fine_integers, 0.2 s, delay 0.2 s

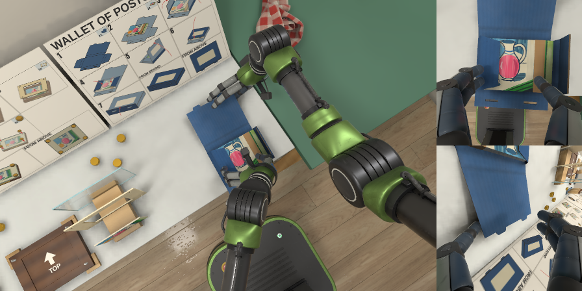R 644 -134 57, 0 71 -71, -4 71 71, 95, tips 0 -56 145, 12 55 147, -12 56 147. L 457 -82 36, 45 3 -89, -5 -100 -6, 85, tips 0 52 146, 12 -50 147, -12 -51 147. Base. Camera 386 35 944, 17 -9 -98, -50 -87 0
64412,-13398,5746,-674,28893,11979,9455,0,-5639,14535,1151,5490,14659,-1152,5562,14700,45676,-8155,3563,-30061,997,-7209,8513,0,5165,14582,1152,-5037,14690,-1151,-5079,14716,0,0,0

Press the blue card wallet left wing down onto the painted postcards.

58353,-15754,6277,-268,29509,12193,9456,0,-5688,14545,1152,5522,14656,-1151,5589,14698,45845,-5280,6615,-30098,1015,-7190,8592,0,5152,14581,1151,-5005,14684,-1152,-5079,14616,0,7,0
